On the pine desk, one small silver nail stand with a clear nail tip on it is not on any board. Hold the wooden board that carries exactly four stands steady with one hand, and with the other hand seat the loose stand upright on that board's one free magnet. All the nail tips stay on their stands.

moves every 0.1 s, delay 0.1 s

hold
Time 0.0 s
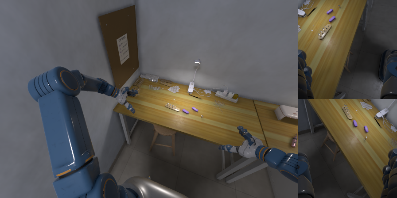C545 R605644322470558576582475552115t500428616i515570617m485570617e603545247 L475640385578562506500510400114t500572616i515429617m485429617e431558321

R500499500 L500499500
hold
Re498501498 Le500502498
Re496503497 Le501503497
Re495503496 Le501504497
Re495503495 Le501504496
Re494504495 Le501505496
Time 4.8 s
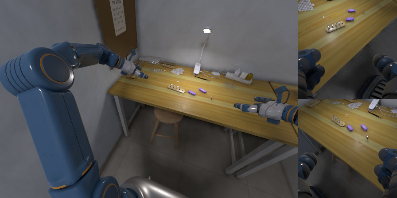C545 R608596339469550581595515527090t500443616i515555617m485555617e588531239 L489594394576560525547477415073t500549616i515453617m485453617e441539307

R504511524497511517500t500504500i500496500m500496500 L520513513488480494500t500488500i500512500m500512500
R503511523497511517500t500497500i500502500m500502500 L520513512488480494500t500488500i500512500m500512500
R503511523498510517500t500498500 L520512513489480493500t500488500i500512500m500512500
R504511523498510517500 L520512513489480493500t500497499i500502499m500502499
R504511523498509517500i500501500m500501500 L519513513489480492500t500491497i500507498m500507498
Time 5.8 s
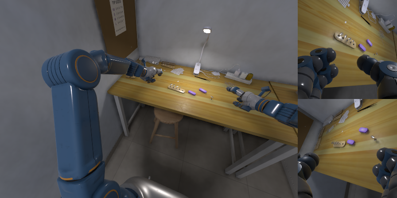C545 R612609366471538588567574490084t500446616i515553617m485553617e597546261 L512609409562558553574434486027t500525614i515475616m485475616e454543315

R504511524498508518500 L520513513491480490500t500503503i500498502m500498502
R503511524498507518500 L520512513492481489500t500500501i500501500m500501500
R503513522498507518500 L520513513492481489500t500495498i500505498m500505498
R503515521499507516500 L519515513492481489500t500502501i500500501m500500501
R503518519499506514500 L519518512493483490500
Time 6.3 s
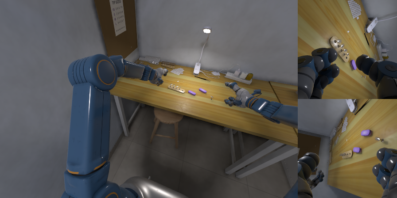C545 R614616379472531591535591479084t500446616i515553617m485553617e600558271 L523617417552557564556421525024t500523615i515477616m485477616e464549321

R503521516499505511500 L516523511494485491500
R502523515499504510500 L515526510496486492500
R502523514499503509500 L513525510497488493500i500499500m500499500
R502518510500502507500 L510520508497492494500
R501511506500502504500 L507513504498494496500
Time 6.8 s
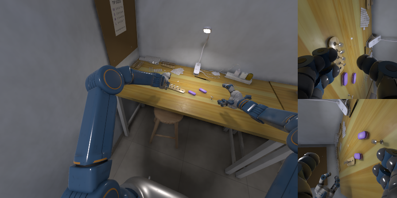C545 R615628388473527592512596475084t500446616i515553617m485553617e602571279 L532630423542556571532417546027t500526616i515476618m485476618e464564332

R500505503 L503506501
hold
L500500500
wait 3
R500499499
R500498499
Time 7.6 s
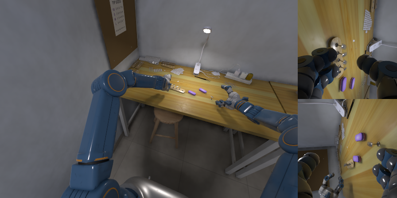C545 R616631390474526593508596475084t500446616i515553617m485553617e602575281 L534633424540556573527417549027t500526616i515476617m485476617e465569334

hold
hold
hold
R499502503 L502502502
R498504507 L503505505
R497508511 L506509508
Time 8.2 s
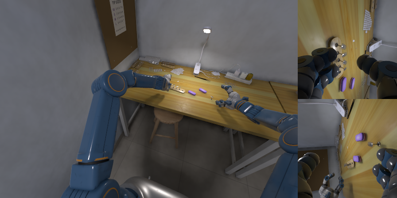C545 R616631391474526593508596475084t500446616i515553617m485553617e602575282 L534634425540556573527417549027t500526616i515476617m485476617e465569334

R496511514 L507511511
R496511516 L508512513
R497511517 L508513513
R497509515500501500500 L507511512
R496505513 L507509511
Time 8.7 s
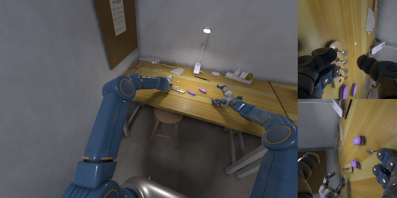C545 R614637399473526593508596475084t500446616i515553617m485553617e599585287 L538640431540556572527417549027t500526616i515476617m485476617e473577336

R496501512 L505507508
R497501511 L504505506
R497500510 L503503505
R497499508 L502503503
R498497505501500501500 L500503502
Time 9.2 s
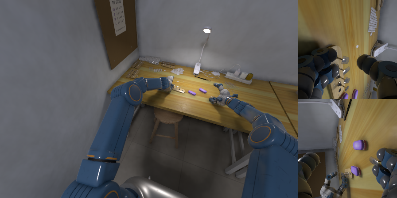C545 R612639405474526593507596475084t500446616i515553617m485553618e595591292 L541644435540556573527417549027t500526616i515476617m485476617e478583337

R500494502 L499502501
R501491500502500500500 Lm500498501
R500487499502500500500 L500501500
R500484498502500501500 Lm500496501
R500482499502500501500
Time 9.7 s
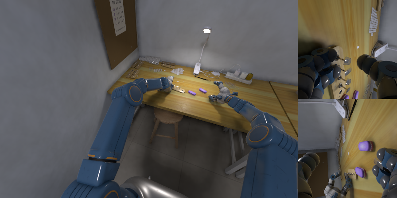C545 R612635407474524593507597477084t500446616i515553617m485553618e595591292 L541645436540556573527417549026t500526616i515476617m484478617e478584338

R501485499502500500500 Lm501495502
R500489499502500500500
R500494499 Lm501495502
Lm500494502
Lm500494502
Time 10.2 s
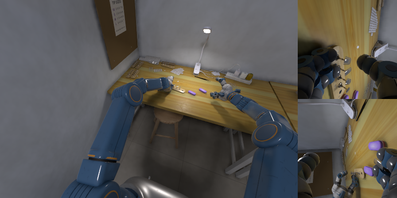C545 R612628406474521594506598480084t500446616i515553617m485553618e596586291 L541645436540556573527417549027t500526616i515476617m485477617e478584338

hold
Lm500493502
hold
R498498500
R494495501 Lm500493502
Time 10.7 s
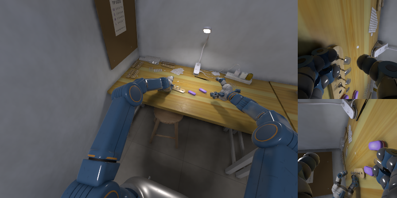C545 R612628406474521594506598480084t500446616i515553617m485553618e596586291 L541645436540556573527417549027t500526616i515476617m485477617e478584338

R488491502500499500500 Lm500493502
R481488503
R474488504500498500500 Lm500493502
R465492506
R461496508500498500500 Lm500493502
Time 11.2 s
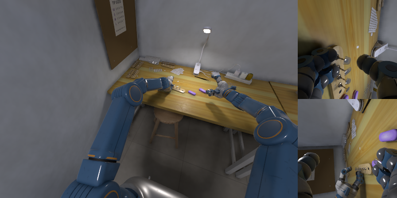C545 R602623408472521594506598480084t500446616i515553617m485553618e594581291 L541645436540556573527417549027t500526616i515476617m485476617e478584338

R458498509500497500500
R458499509500497500500 Lm500493502
R458500507500497500500
R463503505500497500500e487497507 Lm500492502
R469509502e490500506
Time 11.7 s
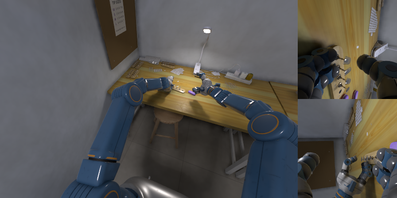C545 R579622412467520592507598481084t500446616i515553617m485553618e588577293 L541645436540556573527417549027t500526616i515476617m485476617e478584338

R478512499500499500500
R487510498500499500500
R493506498
hold
hold
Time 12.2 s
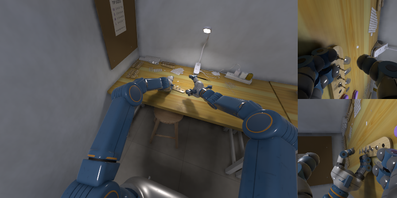C545 R570627412465521591508598481084t500446616i515553617m485553618e586578295 L541644436540556573527417549027t500526616i515476617m485476617e478584338

hold
hold
R499501503
R498503508
R496506513499500500500
R495508517
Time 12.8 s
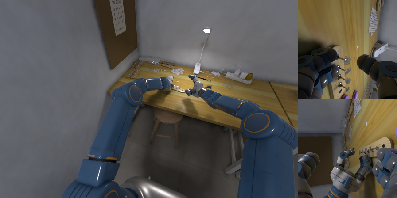C545 R569628414465521591508598481084t500446616i515553617m485553618e585579296 L541644436540556573527417549028t500526616i515476617m485475617e478584338

R495508519499501500500
R494509520
R495509519
R495508517500501500500
R497507512499501499500
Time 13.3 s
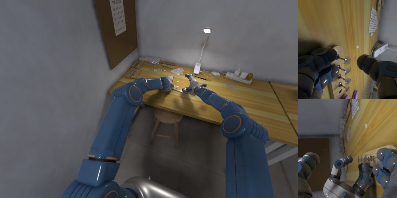C545 R566632424465522591508598479084t500446616i515553617m485553618e576591303 L541644436540556573527417549028t500526616i515476617m485475617e478584338

R497506508 Lm500493503
R498505505498501499500
R498504503497500499500 Lm500494503
R497503502496500499500
R496502501496500499500
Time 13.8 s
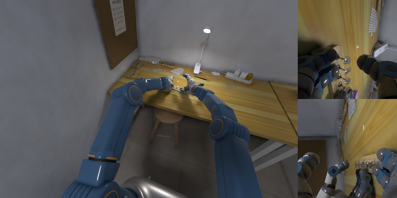C545 R565636428467526591509597476084t500446616i515553617m485553618e570599306 L541644436540556573527417549028t500526616i515476617m485475618e478584338

R496501501497500499500 Lm500493502
R498501500498500499500
Lm499493501
R499500500
hold
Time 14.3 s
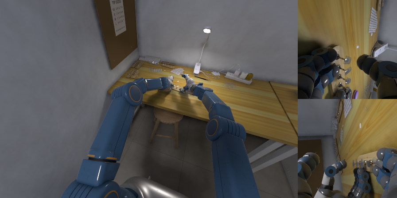C545 R563636428467531589511595471084t500446616i516553618m485553618e568599307 L541644436540556573527417549027t500526616i515476617m485476618e478584338

hold
hold
Ri499501500 Lm500493502
hold
R502500500
R504500498
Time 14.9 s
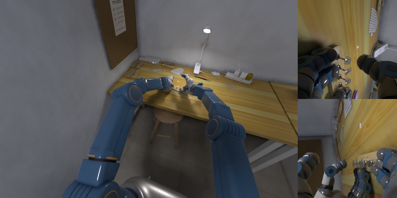C545 R563636428467531589511595471084t500446616i516553618m485553618e567599307 L541644436540556573527417549028t500526616i515476617m485475617e478584338

R505500494
R505499491
R505499488
R505495486
R506489484 L500501500
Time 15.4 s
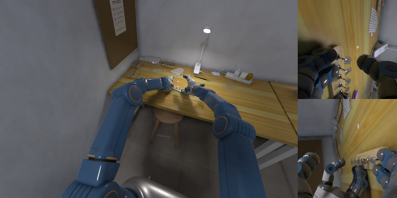C545 R566636425467531589511595471085t500446616i515553618m485553618e572592305 L541644436540556573527417549028t500526616i515476617m485475617e478584338

R507480482499500500500 L499499498e503494498
R507470479498500499500 L498496495
R507461478497500499500 L495491491t500506500i500494500m500488501
R507456478496500498500 L492485485t500511500i500489500m500489499
R507460480495500498500 L488477479t500516500i500484500m500488498
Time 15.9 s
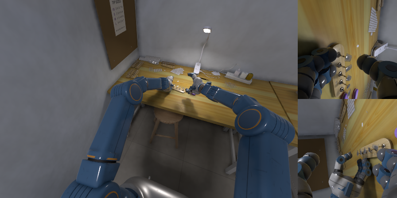C545 R569623414468533589511594469085t500446616i515553618m485553618e580573296 L540643434540556572527417549032t500527616i515475617m485469619e478580336

R505470485495500499500 L485470473t500517500i500482500m500488499
R503482491 L483465469
R501492496 L482463467
L484468471
L488476479
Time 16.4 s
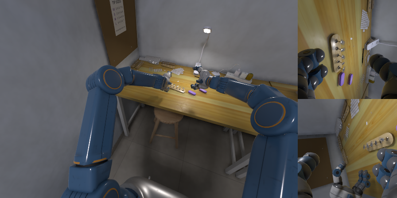C545 R572609408469539587513592463085t500446616i515553618m485553618e578559290 L532626419540556573527417549066t500545616i515456618m485456618e462561330

L494486488
L498494495
hold
hold
hold
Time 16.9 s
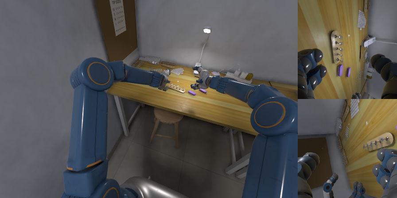C545 R572610408469539587513592463085t500446616i515553618m485553618e578559290 L528619413540556573527417549069t500547616i515455617m485455618e458553325

L500500499
hold
hold
hold
hold
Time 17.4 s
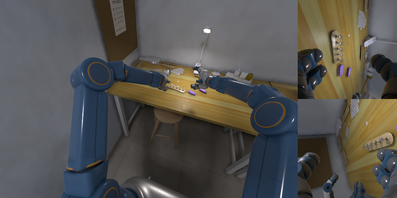C545 R572610408469539587513592463085t500446616i515553618m485553618e578559290 L528620413540556573527417549069t500547616i515455617m485455618e458553325

hold
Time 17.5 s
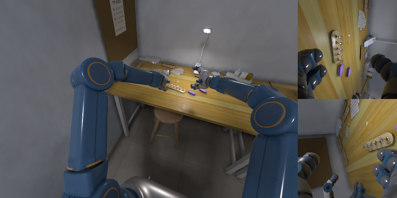C545 R572610408469539587513592463085t500446616i515553618m485553618e578559290 L528620413540556573527417549069t500547616i515455617m485455618e458553325

hold
hold
hold
hold
hold
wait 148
done
